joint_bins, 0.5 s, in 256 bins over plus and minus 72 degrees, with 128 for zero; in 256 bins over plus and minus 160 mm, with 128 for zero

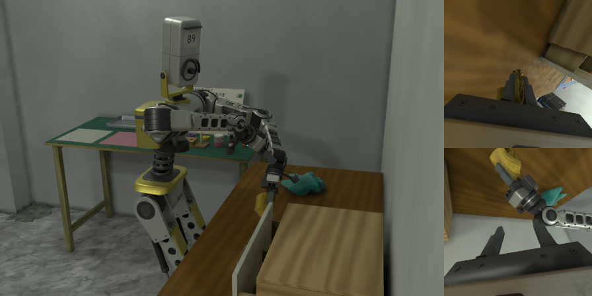R joints 139 62 -135 124 104 -35 12, 446 -160 1075, 45 52 -73, -68 72 9, 60. L joints 77 4 -100 72 101 -42 -115, 453 -153 864, -2 -60 -80, 12 -79 60, 13. Torso joints 421. Base. Camera 771 -1833 1679, -27 91 -32, 96 28 -2

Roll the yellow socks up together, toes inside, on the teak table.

117 141 153 125 155 105 75 140 116 116 128 113 124 135 111 18 128 128 128 128
